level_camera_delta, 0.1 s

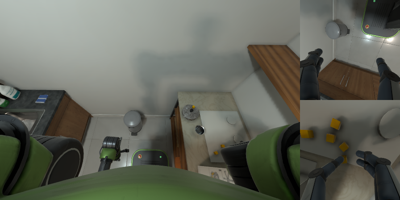R 673 923 47, 3 100 2, 91 -4 41, 29, tips 0 -24 146, 12 23 147, -12 23 147. L -229 868 81, -8 96 28, 4 28 -96, 126, tips 0 75 145, 12 -74 147, -12 -74 147. Base. Camera 1821, 0 87 50, 100 0 0

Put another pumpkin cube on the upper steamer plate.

R492500466499498500501t500501500i500500500m500500500 L500500500500500500500i500500500m500500500 B500500500
